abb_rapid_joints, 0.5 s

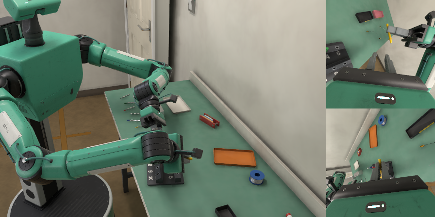R joints 75 24 -47 56 -84 84 6, 797 -144 208, 12 72 -68, 38 -67 -64, 7. L joints 75 18 -71 97 -134 56 92, 688 -106 204, 60 -59 -54, -7 -71 70, 26. Torso joints 562. Camera 1077 -870 857, -38 77 -51, 89 45 1
T_ROB_R: MoveAbsJ [74.7,24.3,-47.3,56.1,-83.9,83.5,5.9], vmax, fine, tool0;
T_ROB_R: g_MoveTo 6.6;
T_ROB_L: MoveAbsJ [74.8,18.3,-71.1,97.0,-134.0,55.9,91.6], vmax, fine, tool0;
T_ROB_L: g_MoveTo 25.6;
Set_torso [562.4];

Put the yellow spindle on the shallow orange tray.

T_ROB_R: g_MoveTo 0.0;
T_ROB_L: MoveAbsJ [69.7,13.0,-66.2,98.7,-152.8,62.6,116.3], vmax, fine, tool0;
